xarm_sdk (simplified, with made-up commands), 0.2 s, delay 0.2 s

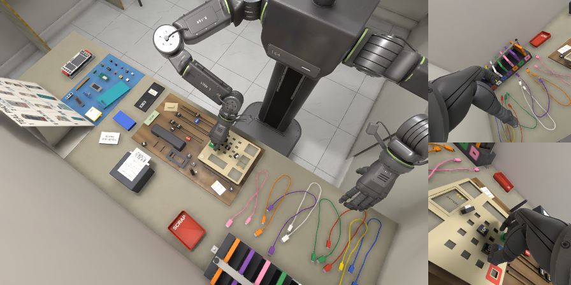R 444 -76 877, 0 0 -100, 100 2 0, 20, tips 14 14 91, 14 58 92, 6 37 58, -8 34 52, -18 33 47. L 423 333 1129, 0 0 -100, -100 0 0, 81, tips 13 10 103, 18 -89 104, 3 -90 105, -11 -90 102, -24 -88 86. Base. Camera 711 111 1738, -28 -23 -93, -58 81 -3
right.set_servo_cartesian([444.3, -76.1, 877.5, -180.0, -0.2, 91.3])
right.set_gripper_position(216)
right.move_thumb(14.0, 14.3, 91.3)
right.move_index(14.1, 57.9, 91.6)
right.move_middle(5.6, 36.8, 58.2)
right.move_ring(-8.3, 34.3, 51.8)
right.move_little(-17.9, 32.7, 46.8)
left.set_servo_cartesian([423.4, 332.6, 1129.1, 179.9, -0.1, -90.0])
left.set_gripper_position(850)
left.move_thumb(12.6, 10.4, 103.3)
left.move_index(17.7, -89.0, 104.2)
left.move_middle(3.4, -89.5, 105.2)
left.move_ring(-10.5, -90.1, 102.1)
left.move_little(-23.7, -87.9, 85.7)
base.move(0.0, 0.0, 0.0)

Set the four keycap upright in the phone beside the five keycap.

right.set_servo_cartesian([462.5, -147.7, 883.9, -180.1, 0.0, 61.2])
right.set_gripper_position(155)
right.move_thumb(14.0, 20.3, 90.3)
right.move_index(13.8, 58.1, 91.4)
right.move_middle(5.6, 36.8, 61.4)
right.move_ring(-8.3, 34.5, 55.0)
right.move_little(-17.7, 32.4, 49.3)
left.set_servo_cartesian([423.5, 332.6, 1129.2, 179.9, -0.1, -90.0])
base.move(-0.1, -0.2, 0.0)
